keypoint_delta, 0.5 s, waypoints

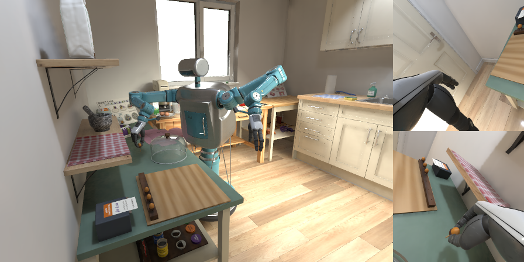R -346 417 1097, 0 100 0, -52 0 -85, 6, tips 16 32 125, 15 61 126, 7 45 62. L 264 346 887, 0 100 0, -4 0 100, 96, tips 15 12 123, 21 -106 124, 4 -106 125. Base. Camera 556, -1 30 95, 100 2 0

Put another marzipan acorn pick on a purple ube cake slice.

R418494685500500494499500509t500511497i502490497m500500500 L500500500 B500500500
